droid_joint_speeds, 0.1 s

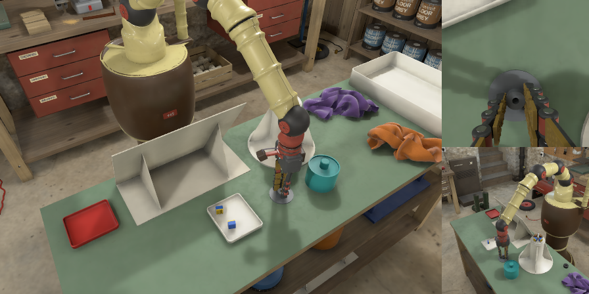R joints -11 51 23 60 0 45 -59, 749 143 809, 0 -1 -100, -95 33 0, 24. Torso joints 257. Camera 1241 -362 1637, -63 36 -68, 51 86 -2

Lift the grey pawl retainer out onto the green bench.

[0.00, 0.00, 0.00, 0.00, 0.00, 0.00, 0.00, 0.64, 0.000]
